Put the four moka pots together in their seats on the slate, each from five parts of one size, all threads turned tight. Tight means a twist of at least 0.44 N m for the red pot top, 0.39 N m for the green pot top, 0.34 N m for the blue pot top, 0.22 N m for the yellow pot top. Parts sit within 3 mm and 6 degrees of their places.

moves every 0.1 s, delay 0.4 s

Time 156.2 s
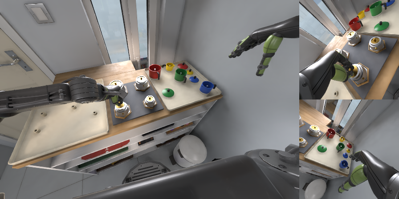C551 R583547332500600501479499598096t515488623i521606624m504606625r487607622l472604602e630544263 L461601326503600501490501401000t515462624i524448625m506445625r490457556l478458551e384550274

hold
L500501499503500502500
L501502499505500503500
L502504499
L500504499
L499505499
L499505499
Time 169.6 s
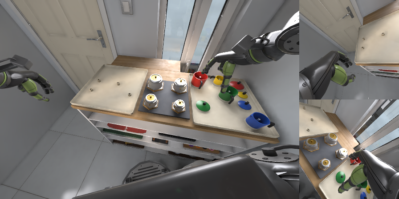C551 R563564328500600500479500598096t515488623i523606624m506606625r490540566l479539560e618506247 L396576316500600500538500407031t516476624i523431625m506430625r490460566l479461559e367546229

R519493513503502505500
R525492516503502506500e514523498
R530493519503502506500e516528500
R534496521503502507500e516533503
R536501523503501507500e516538506
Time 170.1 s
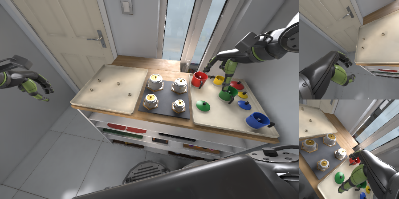C551 R565562330498600502480498598096t515488623i523606624m506606625r490540566l479539560e619508246 L396576316500600500538500407031t516476624i523431625m506430625r490460566l479461559e367546229

R536507525503500507500e514540511
R534513527502499507500e512542517
R529519529500497506500e509541522
R521525531500494504500e504538531
R513528533499492502500e501537535
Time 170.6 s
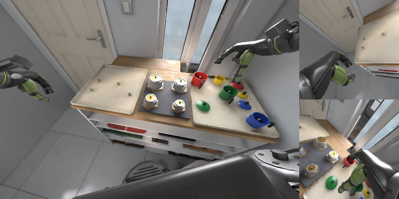C551 R583561343484598508484490598096t515488623i523606624m506606625r490540566l479539560e629529249 L396576316500600500538500407031t516476624i523431625m506430625r490460566l479461559e367546229

R505528534499491500500e495531539
R497526534499489499500e491524541
R491523533499488497500
R487517532500487495500
R485512530501487493500e482508541
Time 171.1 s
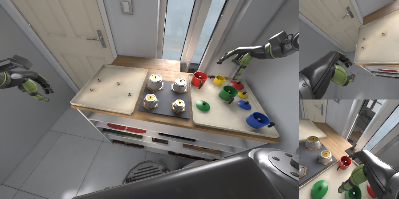C551 R594572358475597506477488597096t515488623i523606624m506606625r490540566l479539560e631546261 L396576316500600500538500407031t516476624i523431625m506430625r490460566l479461559e367546229

R485506527501487491500e484488534
R486499524502488491500e484480529 Le500502500
R489496519502490491500e484484525 Le500501500
R491495516502492492500e485489520
R494494513502494493500e487491516
